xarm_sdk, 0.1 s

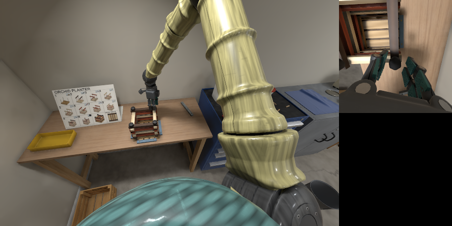R 760 -233 180, 0 0 -100, 78 -62 0, 48. Base. Head -27 46. Camera 122 -37 780, 62 -32 -72, -45 -89 0
arm.set_servo_cartesian([760.0, -232.7, 180.2, -180.0, 0.1, 51.7])
arm.set_gripper_position(368)
base.move(0.0, 0.0, 0.0)
head.move(-27.0, 46.0)

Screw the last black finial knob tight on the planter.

arm.set_servo_cartesian([758.6, -232.8, 197.7, -180.0, 0.1, 51.6])
base.move(-0.2, 0.1, 0.0)
